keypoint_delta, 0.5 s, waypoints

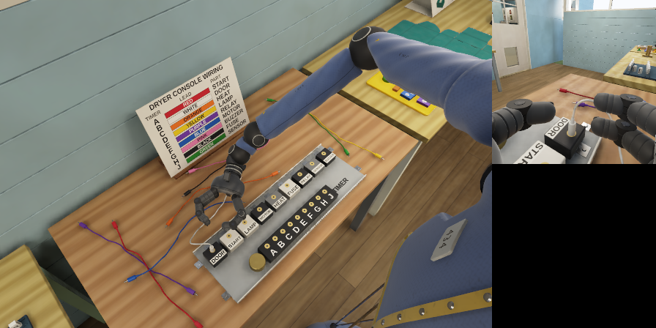R -114 912 448, -29 16 -95, -96 1 29, 40, tips 0 -32 159, 15 31 160, -15 30 160. Base. Camera 1031, -1 80 60, 100 2 0

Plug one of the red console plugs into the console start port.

R385402492513612544504582528t500500500i500500501m500500500 B500500500
